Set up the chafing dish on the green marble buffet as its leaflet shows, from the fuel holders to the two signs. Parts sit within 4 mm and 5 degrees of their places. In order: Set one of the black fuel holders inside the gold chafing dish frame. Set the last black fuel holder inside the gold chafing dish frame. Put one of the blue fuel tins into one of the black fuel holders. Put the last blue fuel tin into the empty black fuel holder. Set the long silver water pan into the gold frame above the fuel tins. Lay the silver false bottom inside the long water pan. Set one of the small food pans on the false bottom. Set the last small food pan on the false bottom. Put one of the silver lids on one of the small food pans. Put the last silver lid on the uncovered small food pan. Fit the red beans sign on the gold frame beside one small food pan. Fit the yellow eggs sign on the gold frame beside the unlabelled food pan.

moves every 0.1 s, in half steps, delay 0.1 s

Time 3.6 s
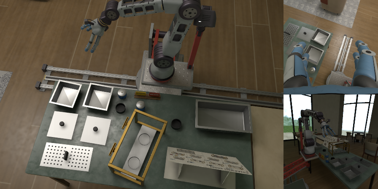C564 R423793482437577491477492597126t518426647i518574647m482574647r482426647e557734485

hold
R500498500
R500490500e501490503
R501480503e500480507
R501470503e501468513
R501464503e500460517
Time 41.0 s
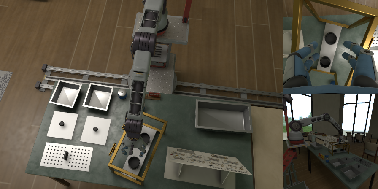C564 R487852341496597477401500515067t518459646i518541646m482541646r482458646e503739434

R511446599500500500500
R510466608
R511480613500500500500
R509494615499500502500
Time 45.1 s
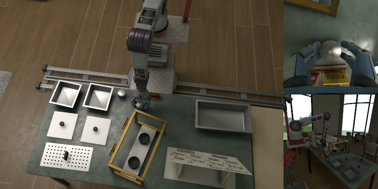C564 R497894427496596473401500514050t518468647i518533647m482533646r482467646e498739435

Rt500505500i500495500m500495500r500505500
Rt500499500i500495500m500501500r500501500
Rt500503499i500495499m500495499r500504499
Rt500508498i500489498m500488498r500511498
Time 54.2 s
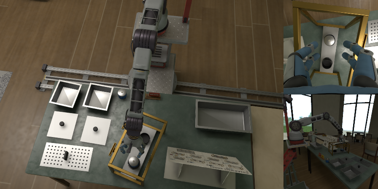C564 R485848340492596474404500528065t519460647i518541646m482541646r482460646e503739434

R482446599503524499500
R482464606503524499500
R482482613503526499500
R483494614503526499500
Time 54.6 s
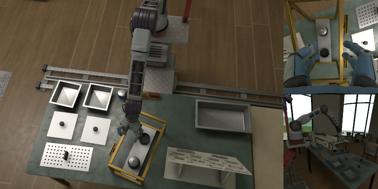C564 R482838360489597476410500544065t519460647i518541646m482541646r482460646e503718444

R482504616504526498500
R486512614503526495500
R492520613503526492500
R496526613503526492500
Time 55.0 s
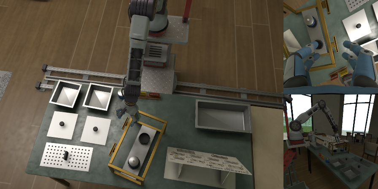C564 R479839384487597480420501559065t519460647i518541646m482541646r482460646e501706454

R502534612502526489500
R507540608502524487500
R503544599500524486500
R503546589499522487500
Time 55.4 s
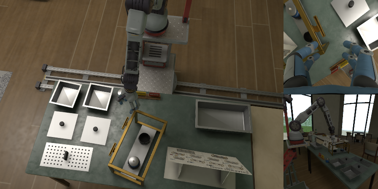C564 R480846406491598482431507572065t519460647i518541646m482541646r482460646e498701459

R498540571497518493500
R495528547499512497500
R493518529500508500500
R490516525500508500500
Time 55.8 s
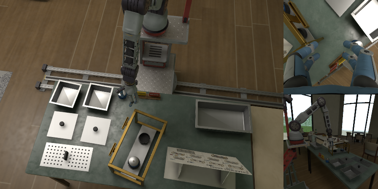C564 R480853419494598482441511580065t519460647i518541646m482541646r482460646e494702459

R489516527499506502500
R489516527501506503500
R490516525501506503500
R489516527501508503500
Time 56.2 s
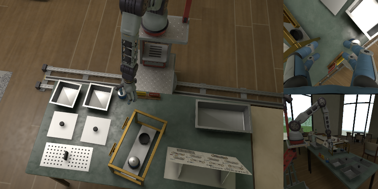C564 R478856424492598482444511582065t519459647i518541646m482541646r482460646e492703459

R479530549501512506500
R467546574504516508500
R461556590508520510500
R465558587510518509500
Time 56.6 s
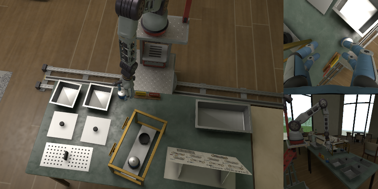C564 R473863435487598484452508587065t519459647i518541646m482541646r482460646e487707457

R471558575509516508500
R478558558507512504500
R488548535503508502500
R493536517502506501500
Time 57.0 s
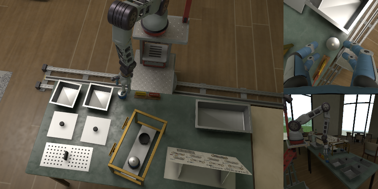C564 R467875450482598491461501592065t519459647i518541646m482541646r482460646e479717453

R499520504
R500508500
hold
hold
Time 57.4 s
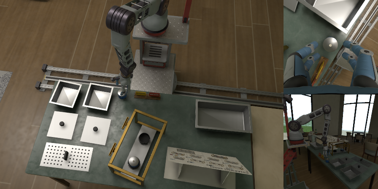C564 R467879451481598492463500593065t519459647i518541646m482541646r482460646e476723450

R500500500
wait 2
R500520500
R499540497
R498558496502500501500
R497560498
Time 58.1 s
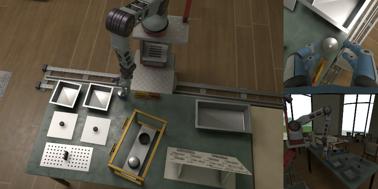C564 R467882451481598492463500593065t519459647i518541646m482541646r482460646e475727449

R497554498
R497540498
R498522499
hold
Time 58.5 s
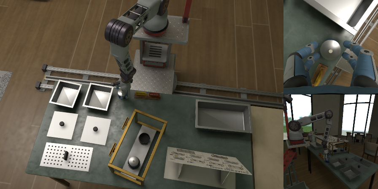C564 R466893450481598493462500593065t519459647i518541646m482541646r482460646e473738444

hold
Rt500502500i500498500m500498500r500502500
Rt500505500i500495500m500495500r500505500
hold
Rt500505500i500495500m500495500r500505500
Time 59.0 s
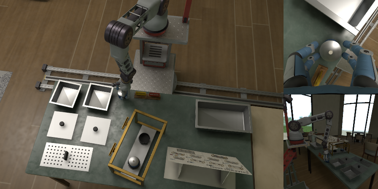C564 R466894450481598493462500593062t519461647i518539646m482539646r482461646e473739444

Rt500505500i500495500m500495500r500505500
Rt500505500i500495500m500495500r500505500
Rt500505500i500495500m500495500r500505500
Rt500505500i500495500m500495500r500505500
